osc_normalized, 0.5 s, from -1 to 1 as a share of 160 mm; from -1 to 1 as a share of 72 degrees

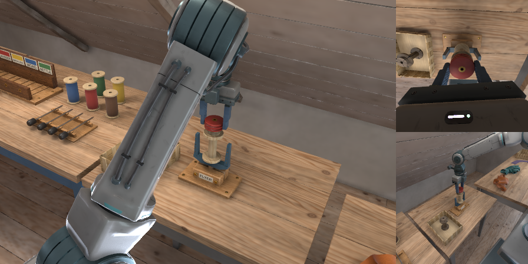R 584 138 208, 0 0 -100, 26 -97 0, 53. Camera -113 -314 720, 67 49 -55, 61 -79 4

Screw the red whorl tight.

[0.001, -0.002, -0.002, 0.000, 0.000, -0.806, 0.22]
